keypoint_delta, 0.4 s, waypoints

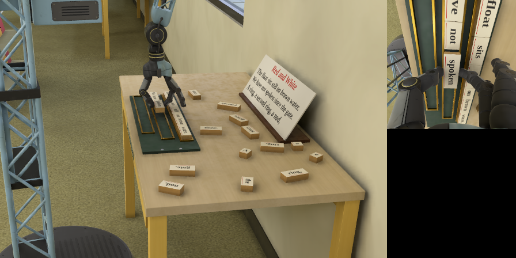R -123 693 1977, 4 100 1, 98 -4 20, 31, tips 0 -29 175, 30 98 175, 0 25 178, -30 94 176. Base. Camera 754, 1 38 93, 100 -2 0

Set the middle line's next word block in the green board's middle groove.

R498518504515499503487500497t500507498i500500500m500488496r500500500 B500500500
